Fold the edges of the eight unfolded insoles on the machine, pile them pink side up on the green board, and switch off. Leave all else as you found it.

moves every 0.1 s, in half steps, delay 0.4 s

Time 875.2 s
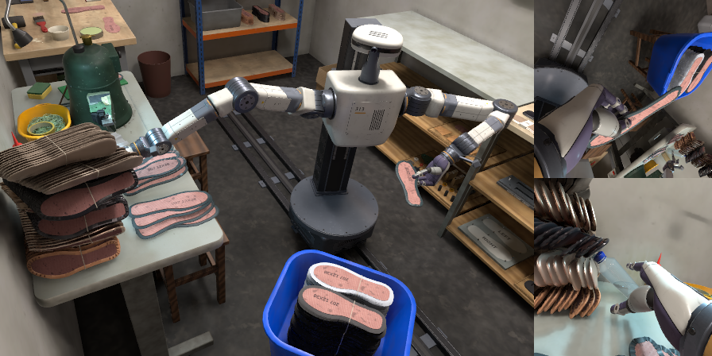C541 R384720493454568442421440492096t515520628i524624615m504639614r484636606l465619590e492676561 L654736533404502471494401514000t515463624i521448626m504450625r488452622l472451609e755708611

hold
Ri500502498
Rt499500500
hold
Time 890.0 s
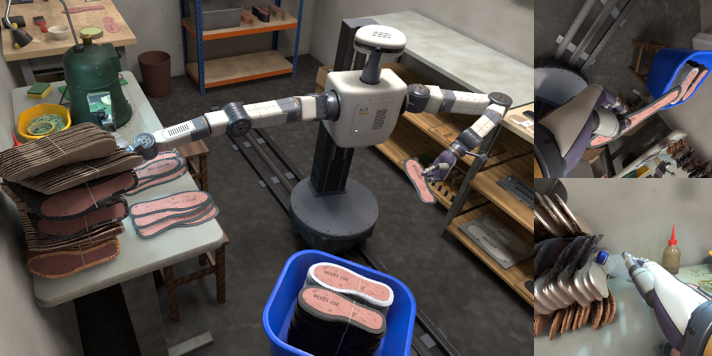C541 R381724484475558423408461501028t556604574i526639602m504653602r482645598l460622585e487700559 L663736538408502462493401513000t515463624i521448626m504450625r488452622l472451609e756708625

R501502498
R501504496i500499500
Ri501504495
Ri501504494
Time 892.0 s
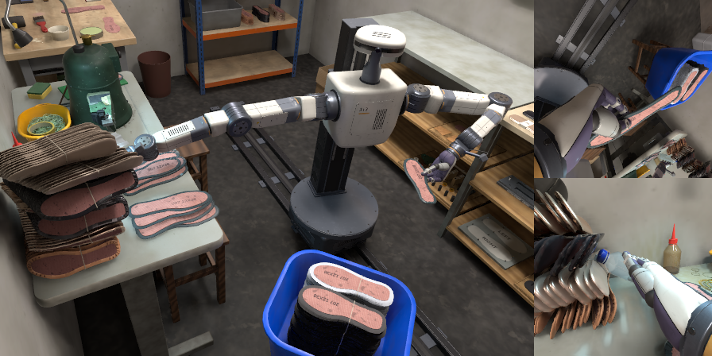C541 R381724484475558423408461500030t556604574i527642599m504654601r483645597l460622585e487698559 L663736538408502462493401513000t515463624i521448626m504450625r488452622l472451609e756708625

R512506502i500500499e495484521
R509506503i500498502e497486514
R506504502
hold
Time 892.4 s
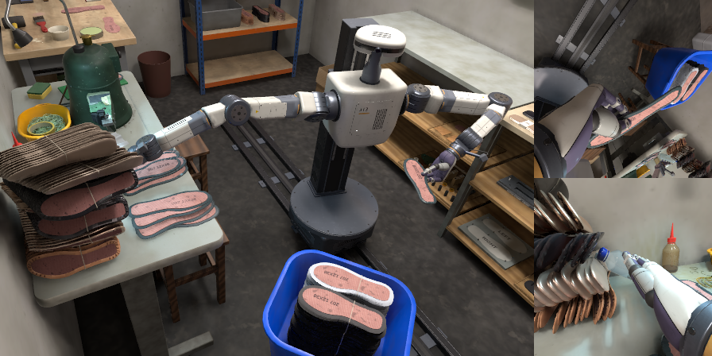C541 R384725484475558422408461501031t556604574i527645595m504654601r483644597l460622585e485692566 L663736538408502462493401513000t515463624i521448626m504450625r488452622l472451609e756708625

Rm500498502
Rm499498503
Rm499497503
hold
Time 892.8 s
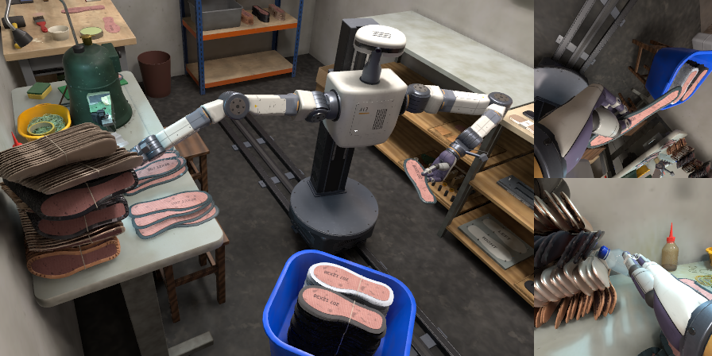C541 R385726485475558423408461501031t556604574i527643597m505655601r483644597l460622585e485690567 L663736538408502462493401513000t515463624i521448626m504450625r488452622l472451609e756708625

hold
R503504499m500497503
Rm500497504
hold
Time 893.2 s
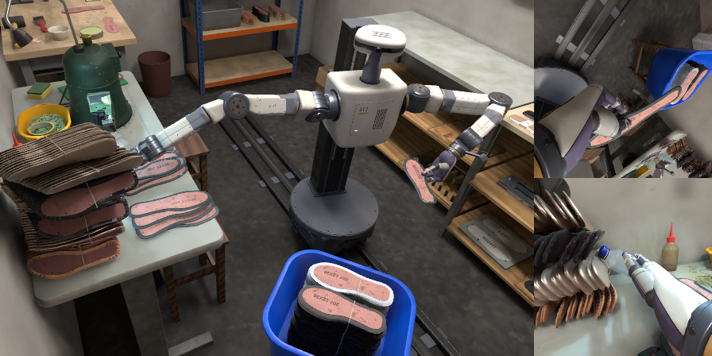C541 R385726485475558423408461501030t556604574i527643597m504655601r483644597l460622585e485690567 L663736538408502462493401513000t515463624i521448626m504450625r488452622l472451609e756708625

hold
hold
Rm499496505
hold
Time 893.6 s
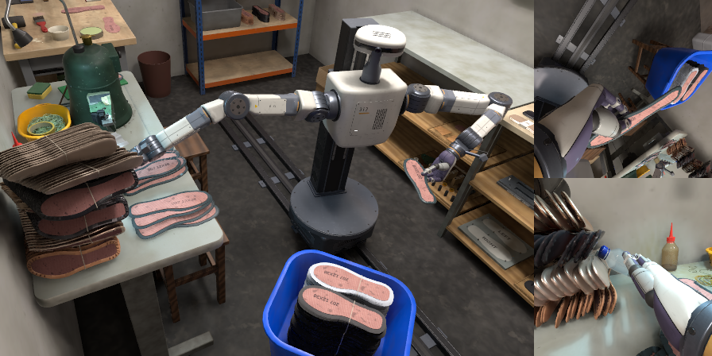C541 R385726485475558423408461501030t556604574i527643597m505654601r483644597l460622585e485689567 L663736538408502462493401513000t515463624i521448626m504450625r488452622l472451609e756708625

hold
hold
hold
Rm499496504
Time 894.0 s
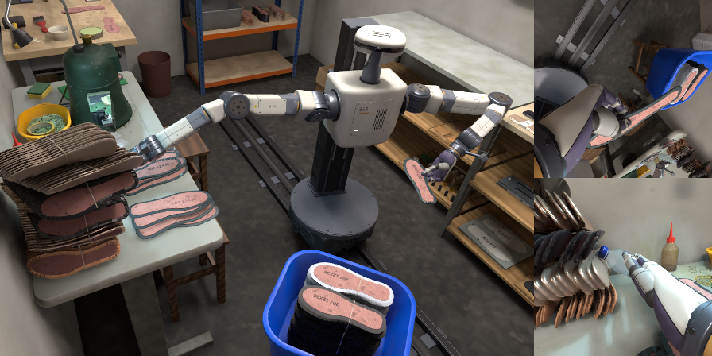C541 R385726485475558423408461501030t556604574i527643597m505654601r483644597l460622585e485689567 L663736538408502462493401513000t515463624i521448626m504450625r488452622l472451609e756708625

hold
hold
hold
hold
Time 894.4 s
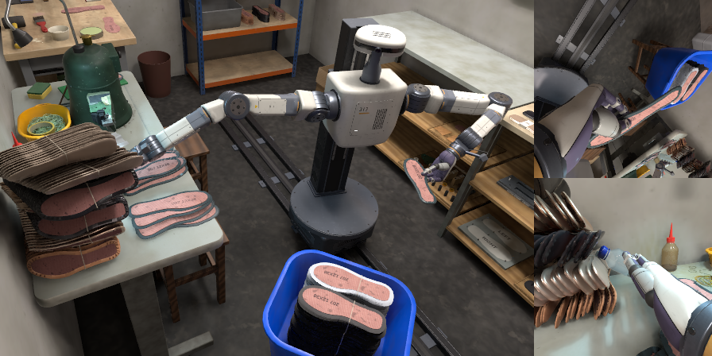C541 R385726485475558423408461501030t556604574i527643597m504654602r483644597l460622585e485689567 L663736538408502462493401513000t515463624i521448626m504450625r488452622l472451609e756708625

R509506499
R512506502
R514506503
R514508503m500495505
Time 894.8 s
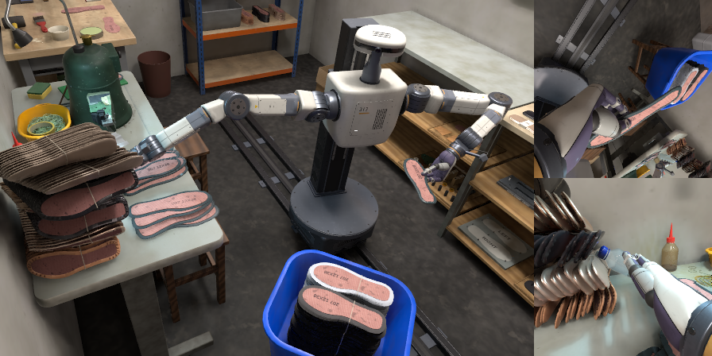C541 R385726485475558423408461501030t556604574i527643597m504654602r483644597l460622585e485689567 L663736538408502462493401513000t515463624i521448626m504450625r488452622l472451609e756708625

R512510502
R512510502
R513510500
R513510500m499496504
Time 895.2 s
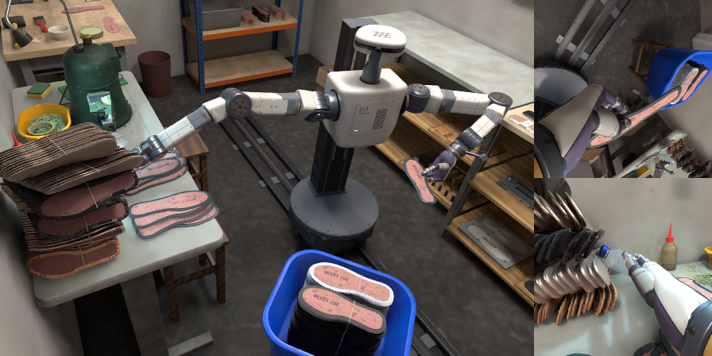C541 R387726486474558423408461501030t556604574i527643597m504654601r483644597l460622585e487685564 L663736538408502462493401513000t515463624i521448626m504450625r488452622l472451609e756708625

R512506502m500501499
R510506501m500502498
R506502500m500503497
Rm500502498
